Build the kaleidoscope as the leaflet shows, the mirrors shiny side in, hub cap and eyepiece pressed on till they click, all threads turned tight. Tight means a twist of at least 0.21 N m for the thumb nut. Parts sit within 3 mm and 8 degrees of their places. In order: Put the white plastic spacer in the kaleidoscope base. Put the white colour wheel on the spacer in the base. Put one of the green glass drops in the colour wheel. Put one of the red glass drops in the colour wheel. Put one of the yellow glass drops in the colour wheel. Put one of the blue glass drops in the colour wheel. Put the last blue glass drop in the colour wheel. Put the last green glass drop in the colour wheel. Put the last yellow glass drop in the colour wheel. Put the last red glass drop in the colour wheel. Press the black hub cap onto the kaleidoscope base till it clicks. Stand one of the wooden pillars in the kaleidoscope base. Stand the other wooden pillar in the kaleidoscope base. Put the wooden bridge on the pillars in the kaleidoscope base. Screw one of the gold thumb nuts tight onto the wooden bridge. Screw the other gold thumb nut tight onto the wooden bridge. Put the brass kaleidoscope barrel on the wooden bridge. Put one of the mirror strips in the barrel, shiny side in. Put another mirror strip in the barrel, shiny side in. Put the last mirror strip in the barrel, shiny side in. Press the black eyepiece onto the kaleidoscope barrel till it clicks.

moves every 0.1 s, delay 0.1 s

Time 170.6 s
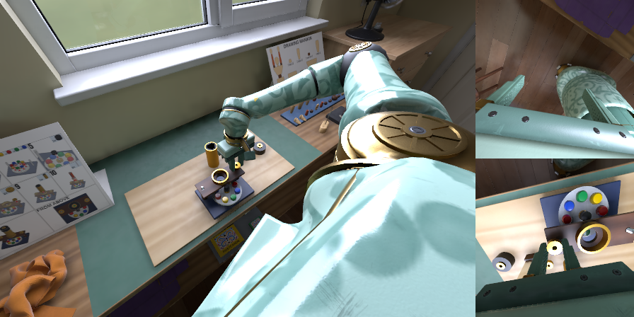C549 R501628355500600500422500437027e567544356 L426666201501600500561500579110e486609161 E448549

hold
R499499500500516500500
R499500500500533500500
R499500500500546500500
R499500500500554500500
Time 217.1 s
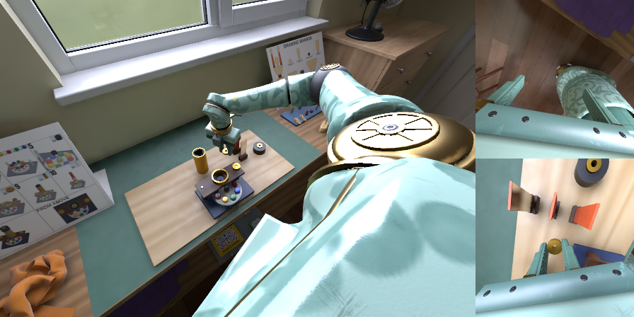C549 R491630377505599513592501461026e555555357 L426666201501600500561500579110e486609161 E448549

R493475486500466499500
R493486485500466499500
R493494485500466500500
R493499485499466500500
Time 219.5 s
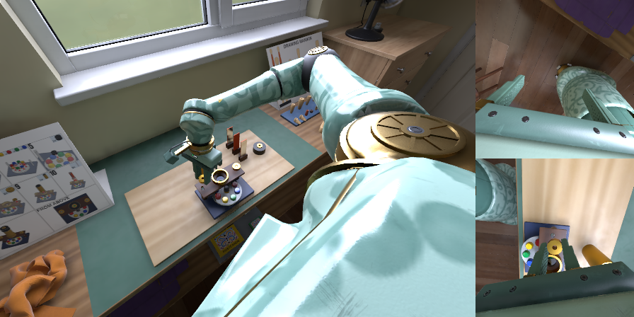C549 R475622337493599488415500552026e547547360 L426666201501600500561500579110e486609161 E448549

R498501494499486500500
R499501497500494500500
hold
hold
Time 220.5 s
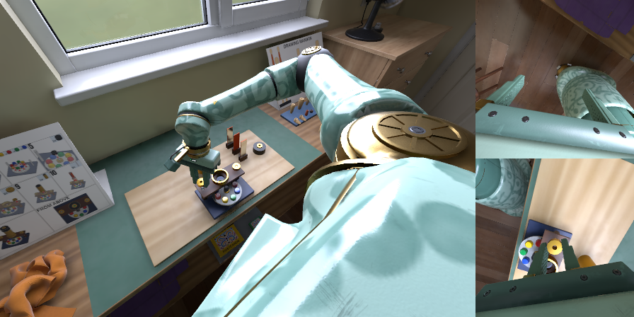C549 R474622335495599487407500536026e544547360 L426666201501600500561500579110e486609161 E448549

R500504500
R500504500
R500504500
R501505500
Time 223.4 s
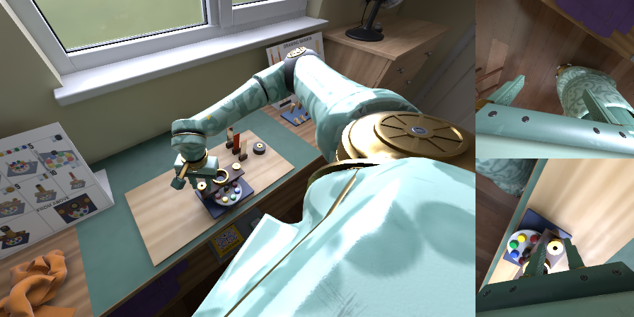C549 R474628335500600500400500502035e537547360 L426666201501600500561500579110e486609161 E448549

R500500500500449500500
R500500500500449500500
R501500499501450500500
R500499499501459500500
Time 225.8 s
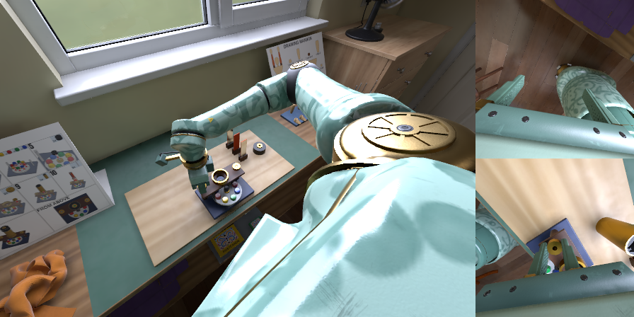C549 R474628335500600500480500598025e540555359 L426666201501600500561500579110e486609161 E448549

R501500500499559500500
R501500500500559500500
R501500500500559500500
R501500500500559500500e504508498
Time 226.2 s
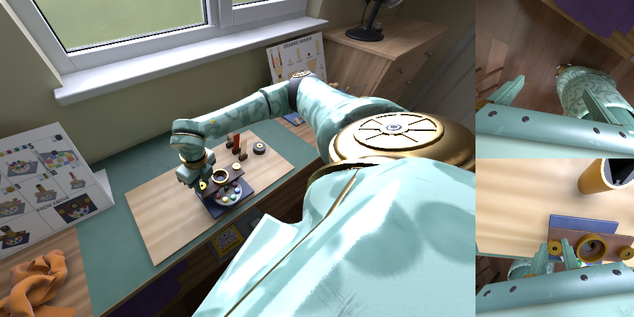C549 R474628335500600500563500578025e541560358 L426666201501600500561500579110e486609161 E448549

R501500499500560500500
R501500499500558500500
R501500499499559500500
R501500499499559500500
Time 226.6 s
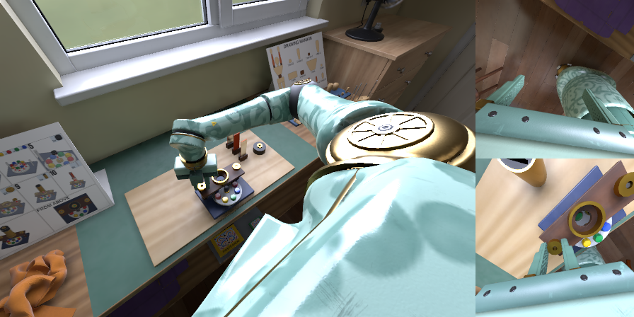C549 R474628335500600500600500501025e543564356 L426666201501600500561500579110e486609161 E448549

R501500500500557500500
R501500500500548500500
R501500500500535500500
R501500500500520500500
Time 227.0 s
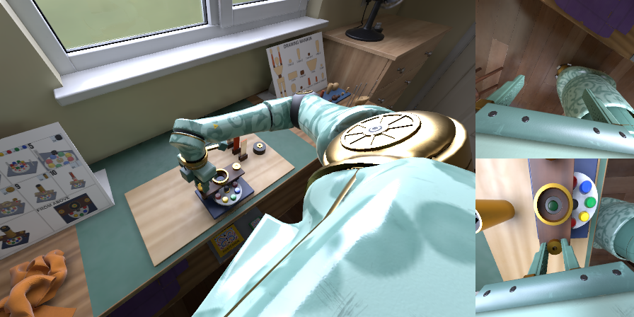C549 R474628335500600500565500424025e544570354 L426666201501600500561500579110e486609161 E448549

R501500500500507500500
hold
R501500500500500500500
hold
R501500500500499500510
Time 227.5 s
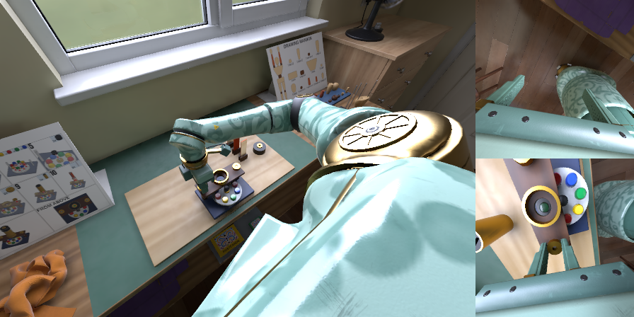C549 R474628335500600500556500417025e544570353 L426666201501600500561500579110e486609161 E448549

hold
hold
hold
R499499499500498500500
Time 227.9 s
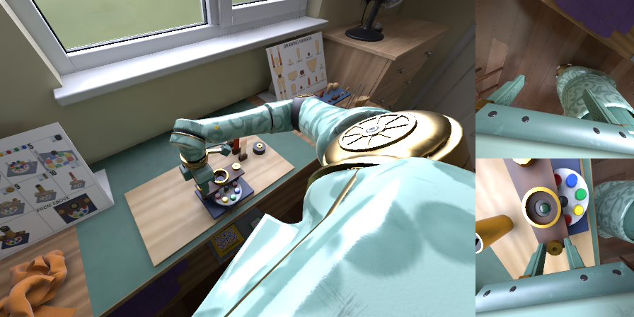C549 R474628335500600500556500417035e544570353 L426666201501600500561500579110e486609161 E448549

R500499499500486500500
R500500500500471500500
R500499500500457500500
R500499500500448500500
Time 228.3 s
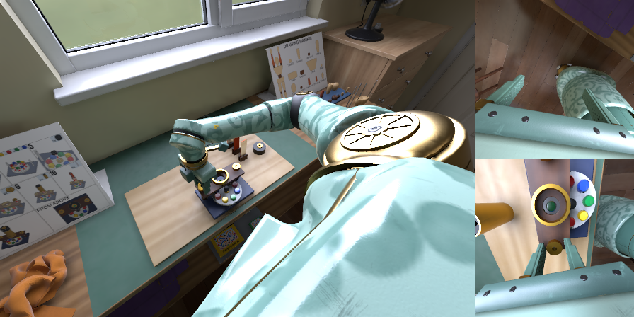C549 R474628335500600500583500445035e544568354 L426666201501600500561500579110e486609161 E448549

R500499500500444500500
R500500500500443500500
R500500500500443501500
R500499500500444501500
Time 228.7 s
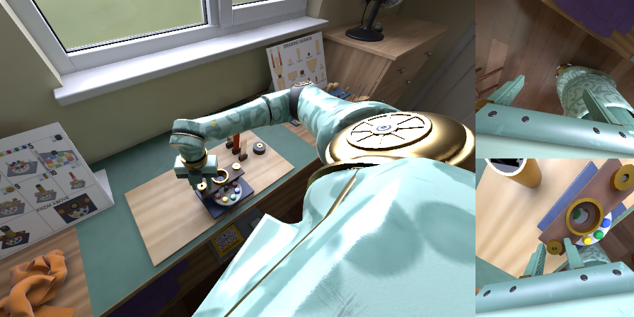C549 R474628335500600500597500525035e543563356 L426666201501600500561500579110e486609161 E448549

R500499500500443500500
R500499500501443500500
R500499499500443500500
R500499499500443500500
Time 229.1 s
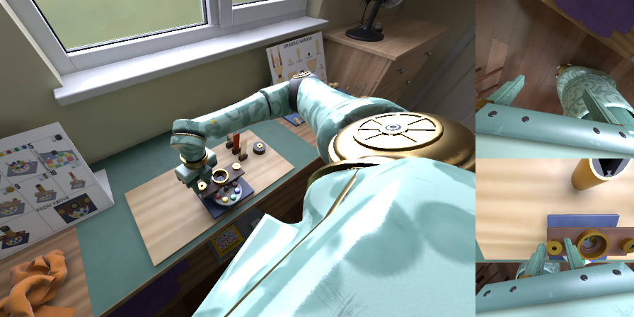C549 R474628335500600500555500583035e542559358 L426666201501600500561500579110e486609161 E448549

R500500500500443500500
R500500500500443500500
R500499500500443500500e496486503
R500499500500443500500
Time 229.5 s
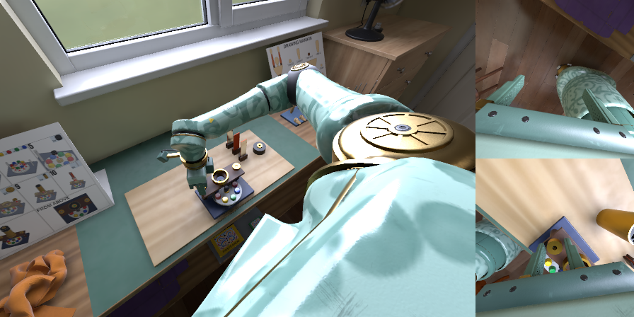C549 R474628335500600500464500593035e539553359 L426666201501600500561500579110e486609161 E448549

R500499500500444500500
R500500499500444500500
R500500500500443500500
R500499500500443500500
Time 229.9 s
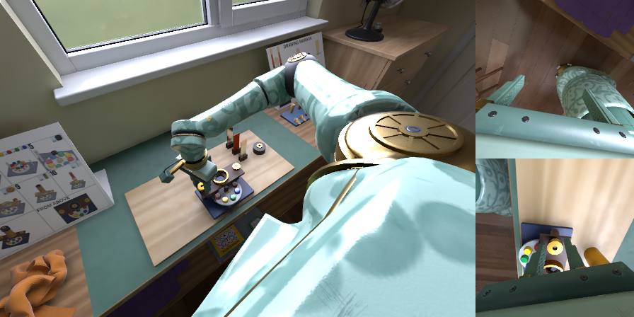C549 R474629335500600500406500535035e537549360 L426666201501600500561500579110e486609161 E448549

R500499500500443500500
R501499499500444500500
R500500500500454500500
R500500500500466500485
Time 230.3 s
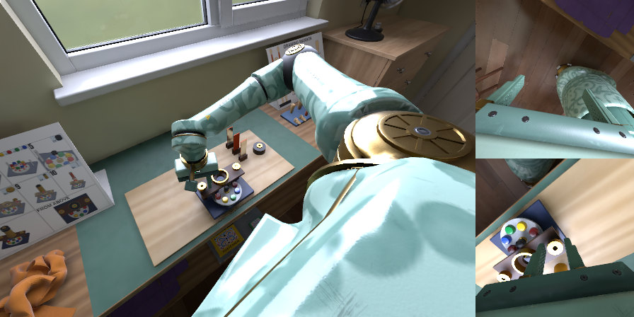C549 R474628335500600500409500459035e536545360 L426666201501600500561500579110e486609161 E448549

R500499500500481500500
hold
R501499500500499500500
R501499500500502500500
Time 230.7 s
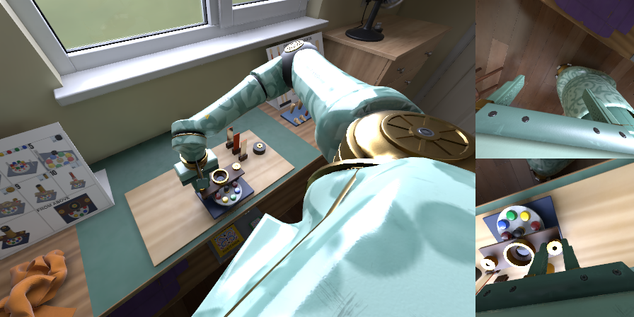C549 R474629335500600500417500444025e536544360 L426666201501600500561500579110e486609161 E448549

R501499500500514500492
R501499500500530500500
R501499500500544500500
R501499500500553500500
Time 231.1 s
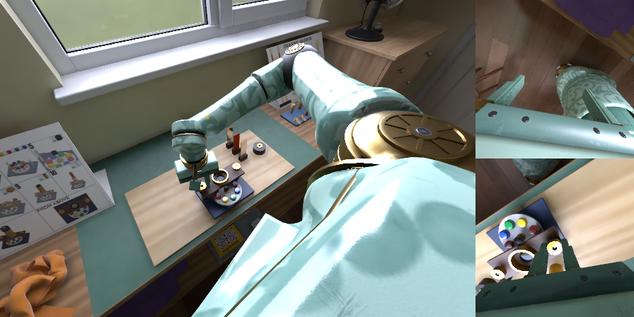C549 R474629335500600500402500479025e537547360 L426666201501600500561500579110e486609161 E448549

R501499500500558500500
R501499500499559500500
R501499500499558500500e503507499
R501499500500558500500
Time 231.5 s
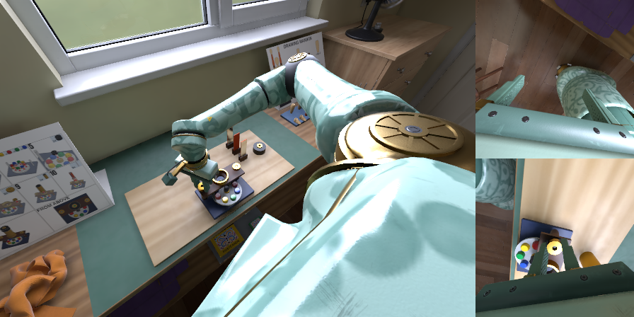C549 R474629335500600500420500560025e538551360 L426666201501600500561500579110e486609161 E448549

R501499500500559500500
R501499500499559500500
R501499500499558500500
R501499500500558500500
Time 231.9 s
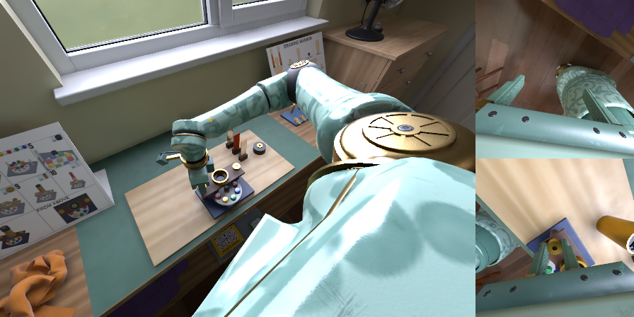C549 R474628335500600500494500600025e540555359 L426666201501600500561500579110e486609161 E448549

R501499500500558500500
R501499500499558500500
R501499500499558500500
R501499500499559500500
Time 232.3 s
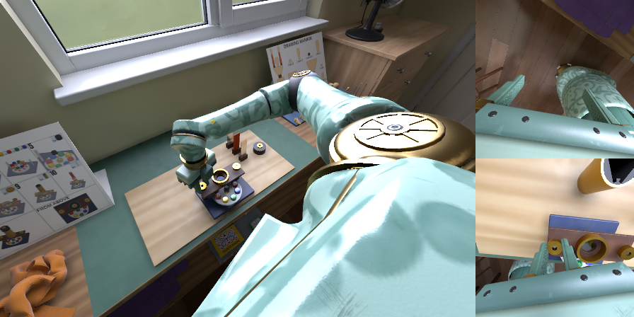C549 R474628335500600500564500577025e541558358 L426666201501600500561500579110e486609161 E448549

R501499500500558500500
R501499500500558500500
R501499500500558500500
R501499500500558500500
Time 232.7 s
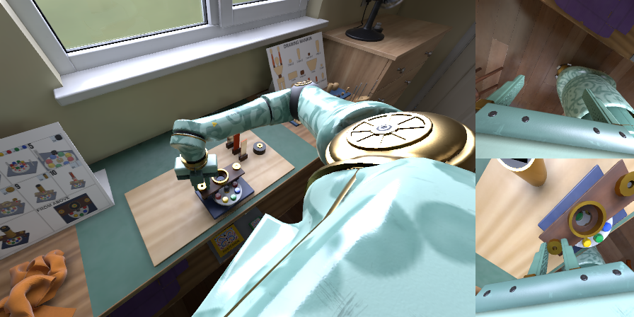C549 R474628335500600500600500501025e543564356 L426666201501600500561500579110e486609161 E448549

R501500500499558500500
R501500500499558500500e503510496
R501500500500558500500
R501500500500557500500
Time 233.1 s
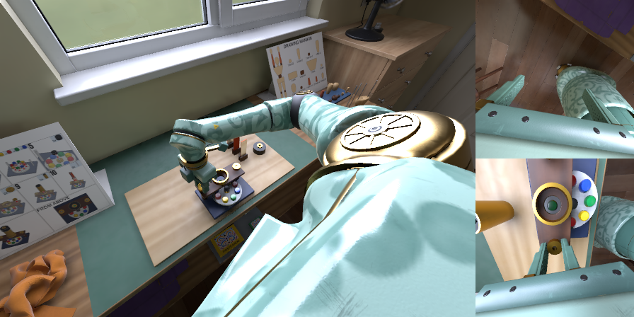C549 R474628335500600500558500419025e544570354 L426666201501600500561500579110e486609161 E448549

R501500500500548500500
R501499500500535500500
R501499500499519500500
R501499500500507500500
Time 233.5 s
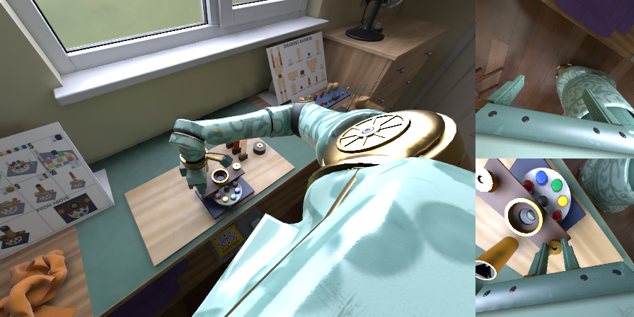C549 R474628335500600500510500400025e545573352 L426666201501600500561500579110e486609161 E448549

R501499500500501500500
hold
R501499500500499500510
hold
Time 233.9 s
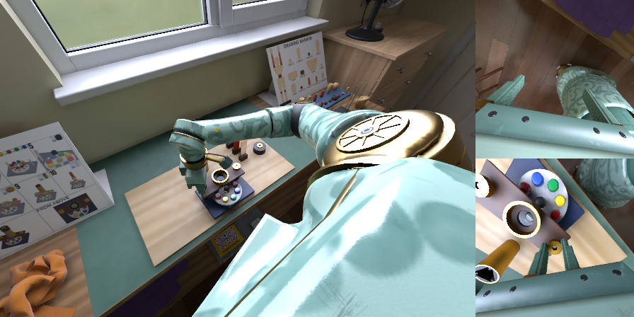C549 R474628335500600500507500400027e545574352 L426666201501600500561500579110e486609161 E448549

hold
hold
R500500500500498500500
R500500500500486500500
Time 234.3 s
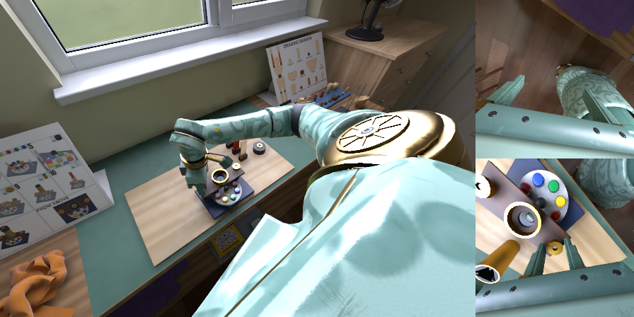C549 R474628335500600500507500400035e545574352 L426666201501600500561500579110e486609161 E448549

R500500500500470500500
R500499499500456500500
R500499499500448500500
R500499500500443500500
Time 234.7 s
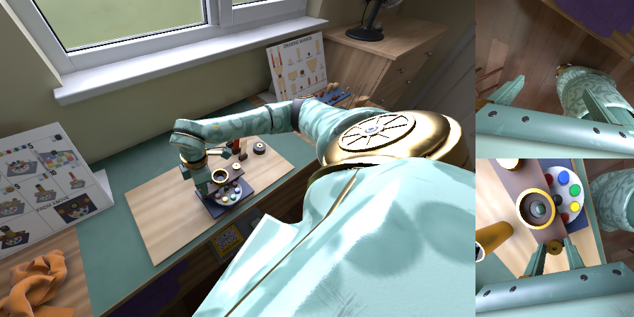C549 R474628335500600500554500416035e544571353 L426666201501600500561500579110e486609161 E448549

R500500500500441500500
R500500500500442500500
R500499500501443500500
R500499500501442501500
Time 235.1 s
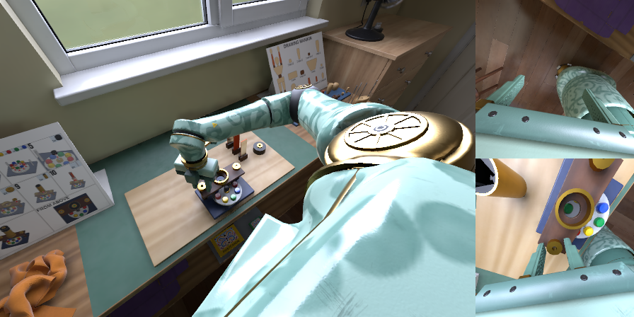C549 R474628335500600500600500496035e543564356 L426666201501600500561500579110e486609161 E448549

R500499500500442500500
R500499500500442500500
R500499499500442500500
R501500499500442500500
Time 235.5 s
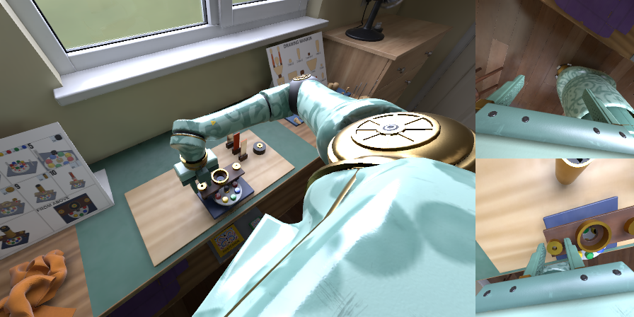C549 R474628335500600500575500566035e542561357 L426666201501600500561500579110e486609161 E448549

R500500500500442500500
R500499500500442500500
R500499500500442500500
R500499500500442500500
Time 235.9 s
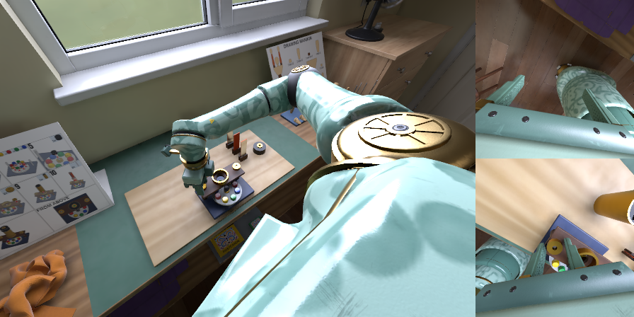C549 R474628335500600500499500600035e540556358 L426666201501600500561500579110e486609161 E448549

R500499500500442500500e495486503
R500500500500442500500
R500500500500442500500
R500499500500442500500
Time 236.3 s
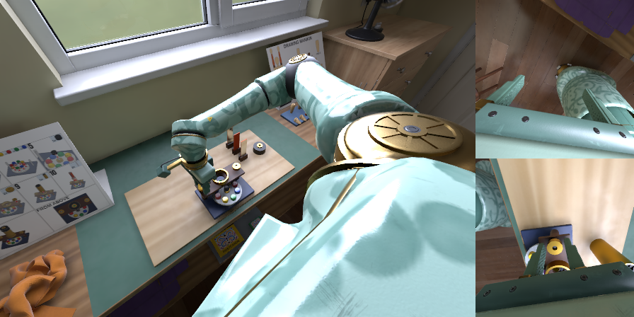C549 R474629335500600500423500564035e538551360 L426666201501600500561500579110e486609161 E448549

R500499500500443500500
R500499500500442500500
R501499500500444500500
R501500499500453500500
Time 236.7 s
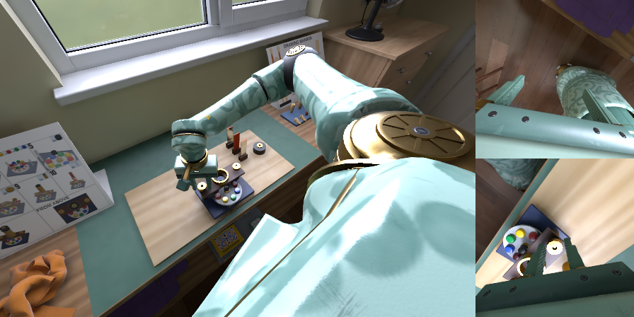C549 R474628335500600500401500484035e537547360 L426666201501600500561500579110e486609161 E448549

R500500499500465500485
R500499500500480500500
hold
hold
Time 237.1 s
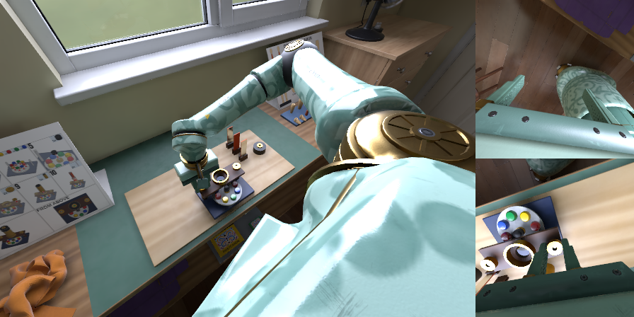C549 R474628335500600500417500444027e536544360 L426666201501600500561500579110e486609161 E448549

R500499500500502500500
R500499500500515500500
R500500500500530500490
R500500500500543500500
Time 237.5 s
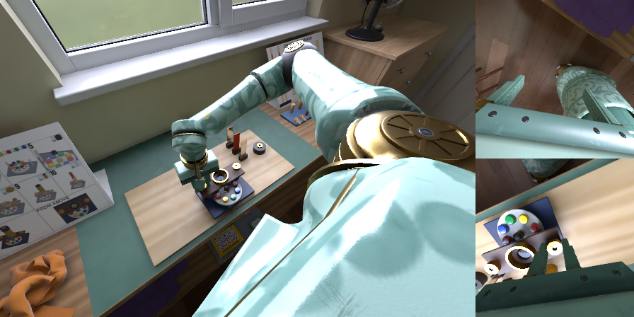C549 R474628335500600500407500463027e536545360 L426666201501600500561500579110e486609161 E448549

R501500500500553500500
R501500500500558500500
R501500500500558500500
R501500500499558500500e504506499
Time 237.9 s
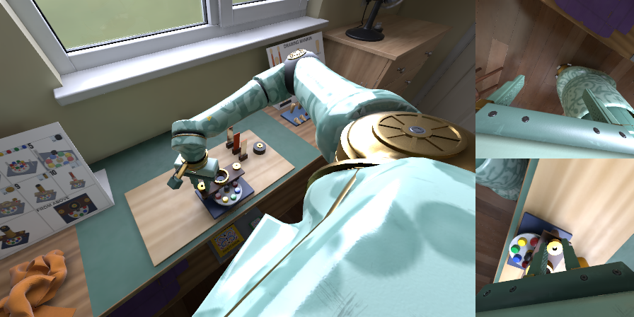C549 R474628335500600500409500542027e538550360 L426666201501600500561500579110e486609161 E448549

R501500500499558500500
R501500500500558500500
R501500500500558500500
R501500500499558500500
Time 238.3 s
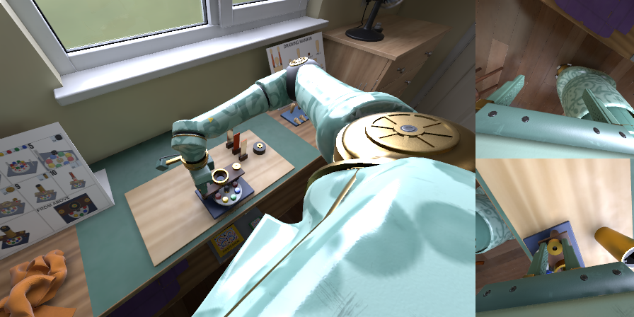C549 R474629335500600500463500593027e539552359 L426666201501600500561500579110e486609161 E448549

R501500500499558500500
R501500500499558500500
R501500500499558499500
R501500500499558500500
